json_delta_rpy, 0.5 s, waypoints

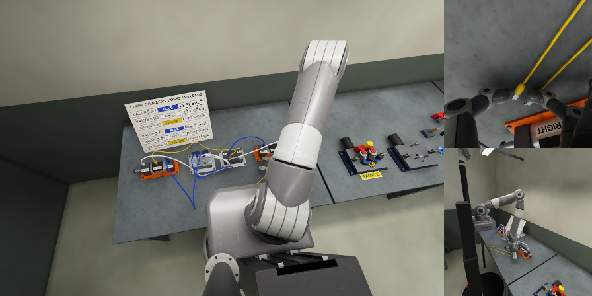R 324 -235 16, 14 -6 -99, 46 89 1, 27, tips 0 -26 158, 30 124 157, 0 24 160, -30 125 157. Base. Head -7 62. Camera 5 148 982, 47 -6 -88, -13 -99 0

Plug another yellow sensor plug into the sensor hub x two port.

{"arm": {"position": {"x": -12.7, "y": -9.1, "z": -9.3}, "rotation": {"roll": -0.1, "pitch": -0.5, "yaw": 0.4}, "thumb": {"thumb_x": 0.0, "thumb_y": -0.5, "thumb_z": 0.1}, "index": {"index_x": 0.0, "index_y": 0.1, "index_z": -0.1}, "middle": {"middle_x": 0.0, "middle_y": 0.3, "middle_z": -0.2}, "ring": {"ring_x": 0.0, "ring_y": -0.6, "ring_z": 0.3}}, "head": {"pan": -0.2, "tilt": 0.0}}
